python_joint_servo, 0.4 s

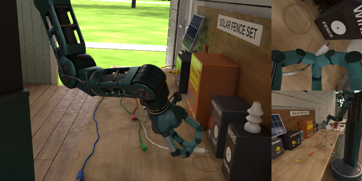R joints 96 23 81 39 -108 20, 153 -501 85, 35 -56 -75, -53 -78 34, 1, tips 0 -10 137, 4 2 133, -10 6 137. Torso joints 759. Base. Camera -493 -763 469, 77 55 -32, 59 -81 5
arm.servo_j([1.676, 0.400, 1.413, 0.685, -1.892, 0.356])
arm.gripper.move(0.001)
arm.move_thumb(0.000, -0.010, 0.137)
arm.move_index(0.004, 0.002, 0.133)
arm.move_middle(-0.010, 0.006, 0.137)
torso.move(0.759)
base.move(0.000, 0.000, 0.000)

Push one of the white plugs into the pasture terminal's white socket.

arm.servo_j([1.650, 0.475, 1.255, 0.671, -1.847, 0.297])
arm.gripper.move(0.000)
arm.move_thumb(0.000, 0.003, 0.127)
arm.move_index(-0.008, -0.004, 0.123)
arm.move_middle(0.006, -0.003, 0.123)
